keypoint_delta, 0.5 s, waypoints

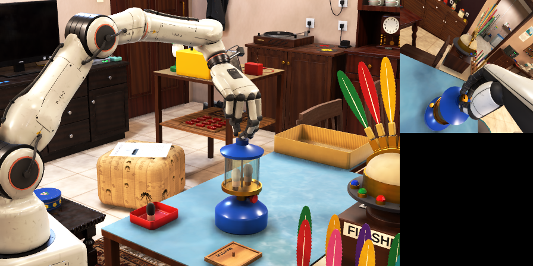R 120 480 1603, 1 100 0, 60 -1 -80, 17, tips 21 45 176, 35 84 178, 8 83 178, -14 60 80, -31 60 73. Camera 1549, 0 29 96, 100 0 0

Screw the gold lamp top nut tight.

R501499500510500491486500510t504518495i497489496m500493497r500500500l500500499
